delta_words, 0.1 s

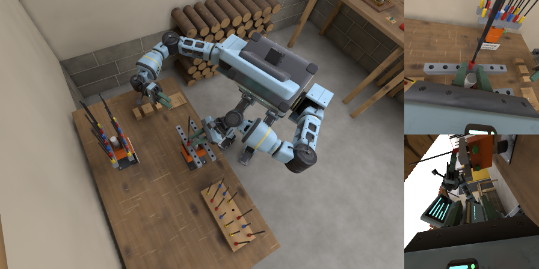R -105 938 670, 82 0 -57, 1 100 0, 44. L 23 885 436, -78 58 -24, -29 -1 96, 24. Base. Camera 1876, 6 88 47, 100 -7 0

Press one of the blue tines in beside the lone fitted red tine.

R right 0 L right 35 up 16 away 1 tipaway 0 B500500500
